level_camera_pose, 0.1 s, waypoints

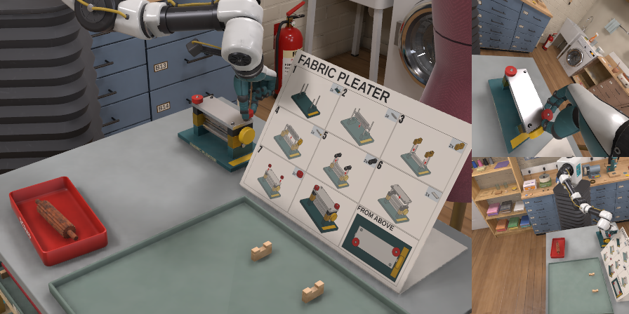R 23 672 1290, 0 100 0, 26 0 96, 19, tips 15 29 124, 24 63 125, 7 63 125, -10 40 65, -21 39 59. Base. Camera 786, 0 52 85, 100 0 0
R506668572500600500526500596019t500500500i500500500m500500500r500500500l500500500 B500500500

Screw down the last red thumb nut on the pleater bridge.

R505668572500600500547500588003t501514496i499494498m499493497r501500498l501500497
